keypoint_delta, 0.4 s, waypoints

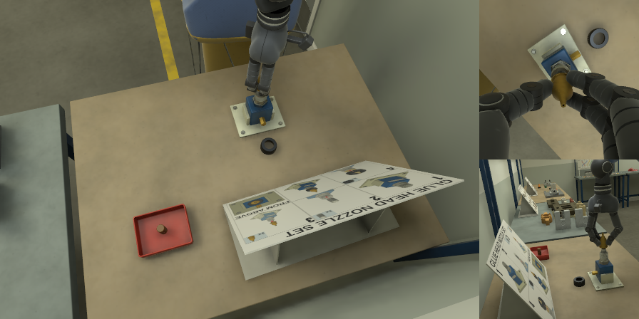R 72 585 454, 1 100 0, -34 0 -94, 14, tips 0 -18 176, 15 18 178, -15 19 178. Camera 763, 2 92 38, 100 -2 0

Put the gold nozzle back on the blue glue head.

R501511500495500487505500513t500507497i500494498m500494498
